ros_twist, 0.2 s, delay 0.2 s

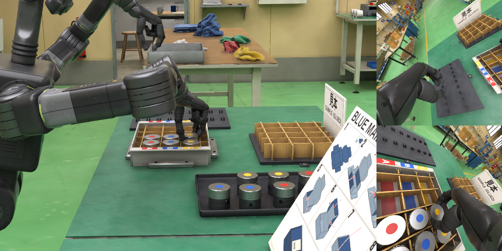R 507 1 49, 2 2 -100, 82 58 2, 40, tips 15 19 124, 24 75 125, 6 74 125, -10 43 56, -22 42 51. L 441 335 257, 0 0 -100, -100 1 0, 13, tips 15 -32 124, 23 -61 125, 6 -61 125, -10 -40 65, -21 -39 60. Base. Camera 233 -1532 486, 17 95 -26, 98 -18 -2

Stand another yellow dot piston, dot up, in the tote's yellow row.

right_twist: {linear: {x: 0.003, y: 0.005, z: 0.046}, angular: {x: 0.00, y: 0.00, z: 0.00}}
right_gripper: {position: 0.045}
right_thumb: {thumb_x: 0.000, thumb_y: -0.011, thumb_z: 0.001}
right_index: {index_x: 0.001, index_y: 0.008, index_z: 0.001}
right_middle: {middle_x: 0.000, middle_y: 0.008, middle_z: 0.002}
right_ring: {ring_x: 0.000, ring_y: 0.000, ring_z: 0.000}
right_little: {little_x: 0.000, little_y: 0.000, little_z: 0.000}
left_twist: {linear: {x: 0.000, y: 0.000, z: 0.000}, angular: {x: 0.00, y: 0.00, z: 0.00}}
left_gripper: {position: 0.013}
left_thumb: {thumb_x: 0.000, thumb_y: 0.000, thumb_z: 0.000}
left_index: {index_x: 0.000, index_y: 0.000, index_z: 0.000}
left_middle: {middle_x: 0.000, middle_y: 0.000, middle_z: 0.000}
left_ring: {ring_x: 0.000, ring_y: 0.000, ring_z: 0.000}
left_little: {little_x: 0.000, little_y: 0.000, little_z: 0.000}
cmd_vel: {linear: {x: 0.000, y: 0.000}, angular: {z: 0.00}}
